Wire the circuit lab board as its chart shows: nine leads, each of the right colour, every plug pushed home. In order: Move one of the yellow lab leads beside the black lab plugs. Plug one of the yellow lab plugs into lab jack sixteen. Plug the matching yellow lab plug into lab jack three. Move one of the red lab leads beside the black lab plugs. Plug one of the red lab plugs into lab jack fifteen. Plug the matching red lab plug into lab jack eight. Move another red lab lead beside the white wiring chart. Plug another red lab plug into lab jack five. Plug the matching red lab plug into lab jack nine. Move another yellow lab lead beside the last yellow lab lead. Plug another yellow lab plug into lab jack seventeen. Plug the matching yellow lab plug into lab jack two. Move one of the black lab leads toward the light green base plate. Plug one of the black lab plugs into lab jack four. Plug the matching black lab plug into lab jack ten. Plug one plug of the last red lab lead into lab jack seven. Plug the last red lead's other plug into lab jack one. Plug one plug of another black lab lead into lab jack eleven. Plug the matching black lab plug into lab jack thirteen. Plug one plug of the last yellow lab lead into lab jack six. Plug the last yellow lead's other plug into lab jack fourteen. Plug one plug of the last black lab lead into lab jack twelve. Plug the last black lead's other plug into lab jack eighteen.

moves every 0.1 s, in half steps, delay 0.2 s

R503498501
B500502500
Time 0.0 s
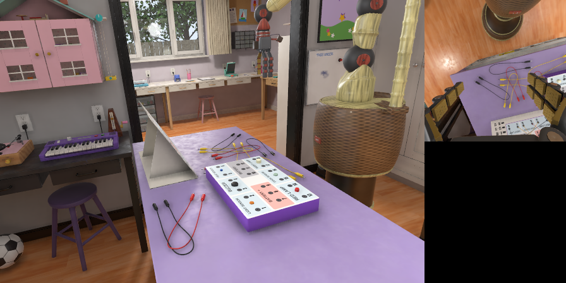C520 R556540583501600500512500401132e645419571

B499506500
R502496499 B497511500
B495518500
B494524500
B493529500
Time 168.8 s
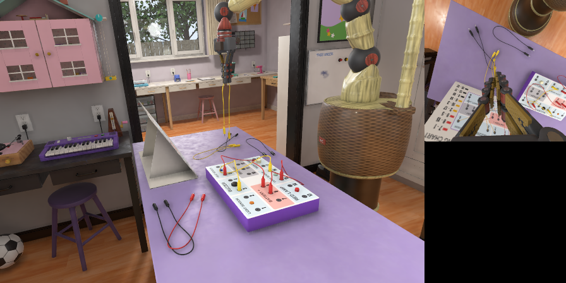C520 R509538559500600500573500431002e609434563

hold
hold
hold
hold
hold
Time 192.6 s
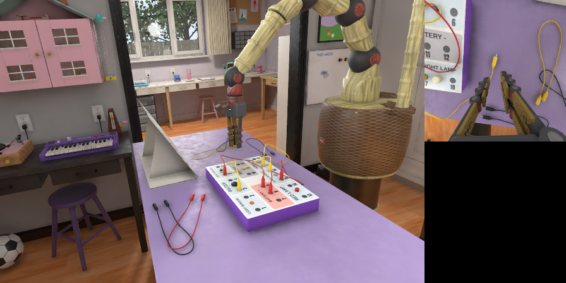C520 R516601519501600500447500585026e590460541

hold
R503496501501482502500
R503496501501460502500
R503494501500442500500
R502494499500430500500
R502494499500424500500
R503496501500422500500
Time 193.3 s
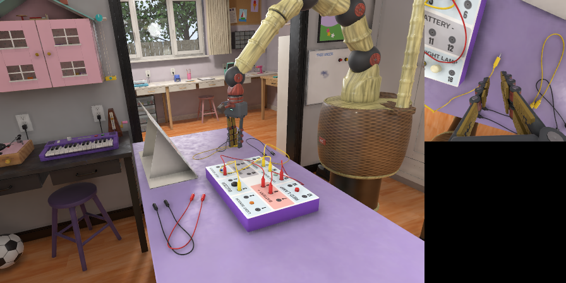C520 R516601519500600500432500573026e590459541

R503494501500422500500
R503494501500422500500
R502494499500422500500
R502496499500422500500
R502494499500424500500
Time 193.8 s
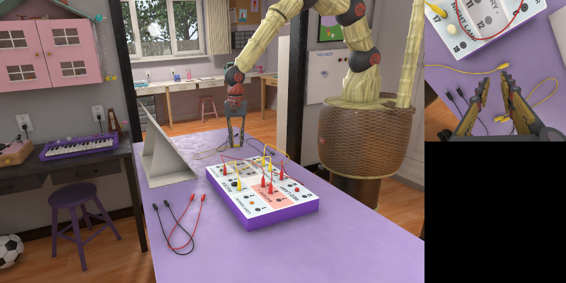C520 R516600518500600500400500503026e590459541

R503494501500424500500
R503494501500422500500
R504496500500422500500
R503494498501422502500
R502494499501422502500
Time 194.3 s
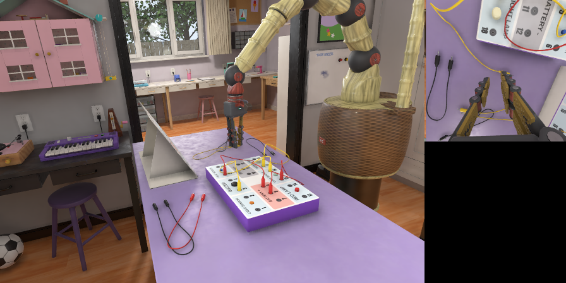C520 R516600518500600500423500436026e590459541

R502494499500424500500
R503494501500424500500
R503494501500422500500
R502494499500422500500
R502494499500422500500
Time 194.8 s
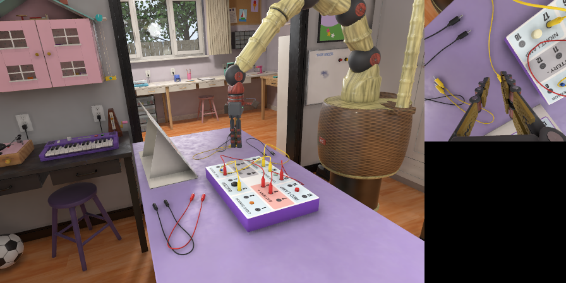C520 R517599517500600500485500401026e591459541

R502496499500424500500
R503496501501424502500
R503494501501422502500
R503494501500422500500
R502494499500422500500
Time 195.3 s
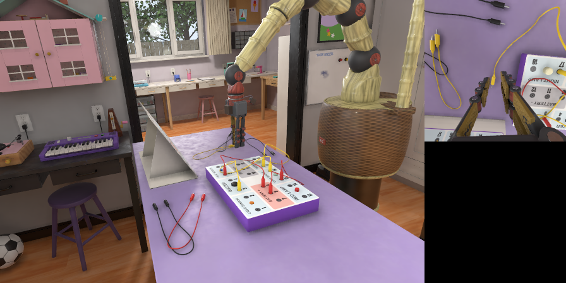C520 R517599516500600500554500416026e591458540

R502494499500422500500
R502494499501424502500
R503494501501424502500
R504494500500422500500
R503494501500422500500
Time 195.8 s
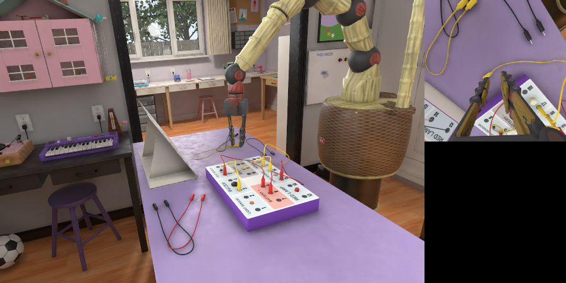C520 R517598516500600500596500473026e591458540

R502496499500424500500
R502496499501424502500
R503494501501422502500
R503494501500422500500
R503494501500422500500
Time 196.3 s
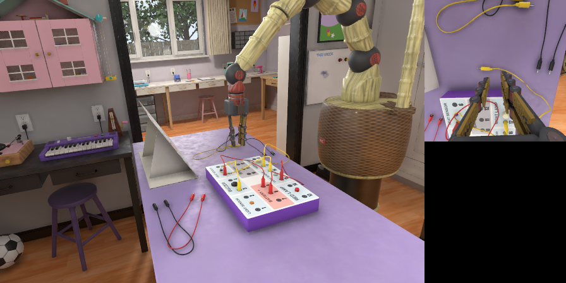C520 R517598515500600500590500543026e592458540

R502494499500422500500
R502494499500424500500
R502496499500428500500
R503498501501434502500
R503508501501452502500
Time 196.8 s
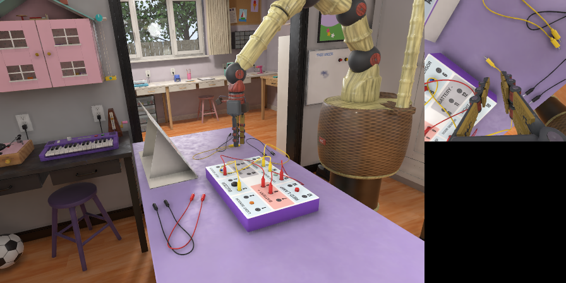C520 R517597515500600500545500589026e592458540

R503520501500472500500
R503518501
hold
hold
hold
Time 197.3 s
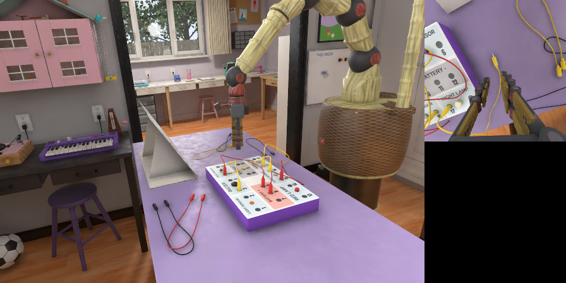C520 R517601514500600500502500600026e590460539

R502496503
hold
R502496503
R502496503
hold
hold
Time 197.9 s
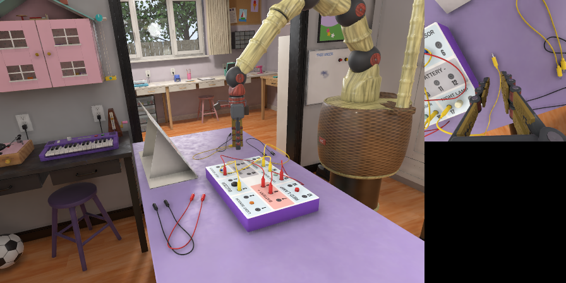C520 R517600514500600500502500600026e590459539

R490524503
R479554503
R479570503
R480564502
R492550502
R501534502499498503500
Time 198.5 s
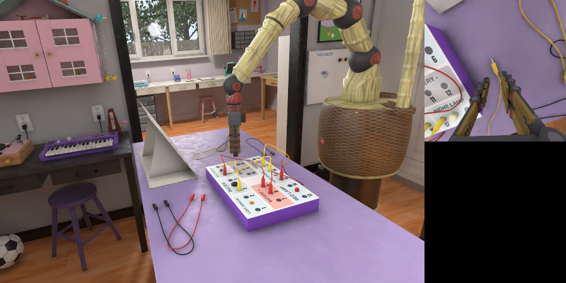C520 R514610515501600500502500600026e585467538

R503516501
hold
R504502502
R504502502500500500484
hold
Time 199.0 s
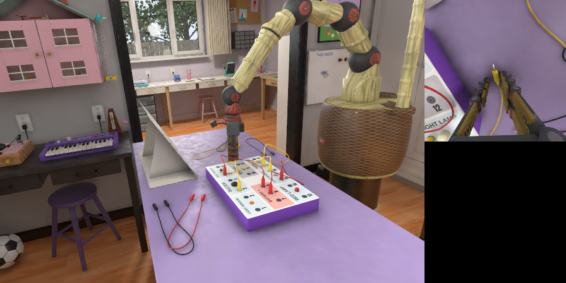C520 R512619515500600500501500600026e581473537

R503502501
hold
R504502500
hold
hold
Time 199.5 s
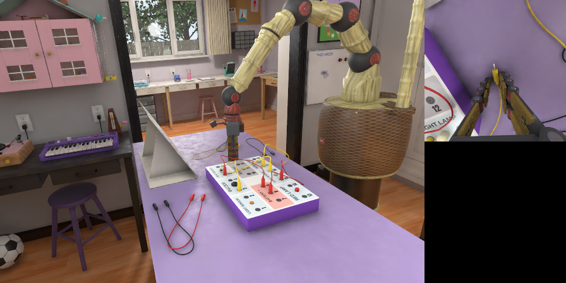C520 R512619515500600500501500600016e581473537

R504502502
hold
hold
R504472502
R504442502498504501500
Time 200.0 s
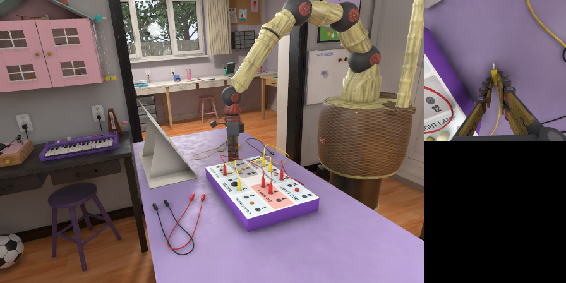C520 R512619515500600500501500600011e581473537

R500422500498522501500
R500426500499544498500
R496452498499562498500
R492482498500574500500
R494498497499578498500
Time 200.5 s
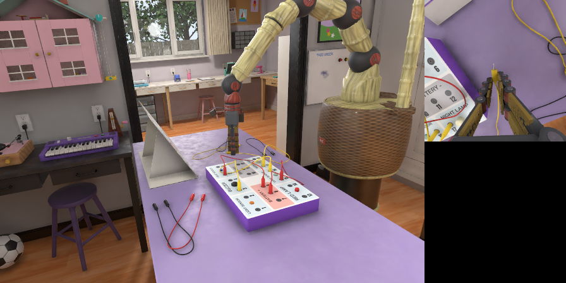C520 R512606514500600500518500598011e586465538

R494498497499578498500
R495494499500580500500
R496494498500580500500
R495494496498578501500
R494494497498578501500
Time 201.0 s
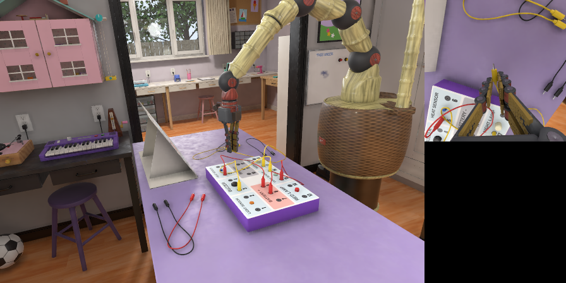C520 R510604513500600500578500563011e585465538

R492496498500580500500
R495496499500580500500
R495496499500578500500
R494494497498578501500
R494494497498580501500
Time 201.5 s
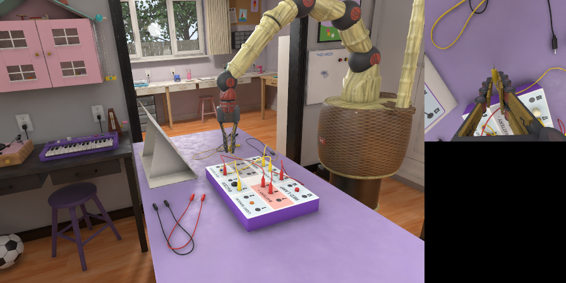C520 R508604512500600500600500494011e584466537

R496496498497580499500
R496496498499578498500
R495496499500578500500
R494496497500580500500
R494494497498580501500
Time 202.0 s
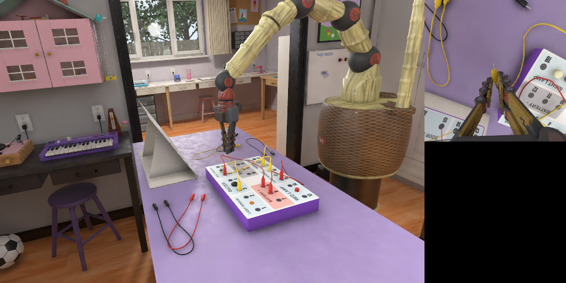C520 R506603511500600499575500433011e583467537

R494494497498578501500
R495494499498578501500
R495496499499578505500
R494496497500578509500
R495494496502576512500
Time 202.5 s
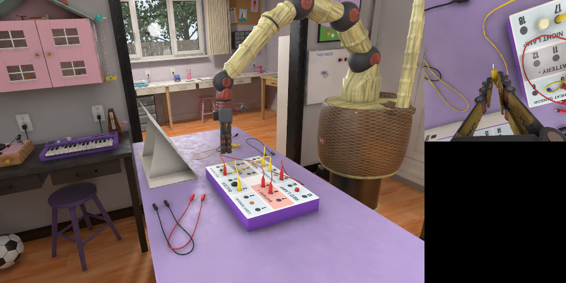C520 R504603509500600500503500400011e583468536

R494494497504574516500
R495494499507574517500
R496496500512572516500
R495496499516570516500
R494496497521566516500
